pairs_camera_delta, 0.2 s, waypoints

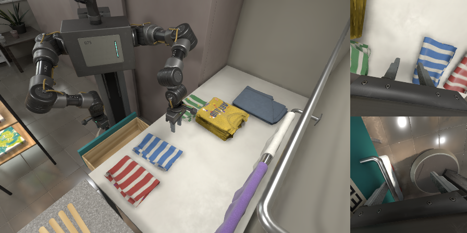R -461 93 1199, -4 70 71, -76 -48 43, 110. L 6 51 943, 1 72 70, -55 58 -59, 46. Base. Camera 1649, 4 -70 -72

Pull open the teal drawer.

R: position x=-17 y=-12 z=+11 rotation rx=+0.3 ry=-0.2 rz=+0.2 | L: position x=+0 y=+0 z=+1 rotation rx=-0.3 ry=-0.2 rz=+0.3 | base forward=-1 left=+0 turn_left=+0.0
